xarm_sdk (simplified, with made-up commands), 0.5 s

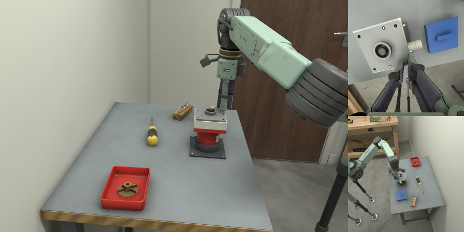R 580 -151 139, 0 0 -100, -41 -91 0, 8. Base. Camera 820 630 473, -10 -90 -43, -100 9 4
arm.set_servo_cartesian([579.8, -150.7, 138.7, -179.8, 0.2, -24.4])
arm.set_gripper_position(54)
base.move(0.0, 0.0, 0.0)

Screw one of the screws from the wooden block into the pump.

arm.set_servo_cartesian([585.6, -147.1, 137.7, -180.1, 0.5, -93.1])
arm.set_gripper_position(38)
base.move(-0.1, 0.1, 0.0)
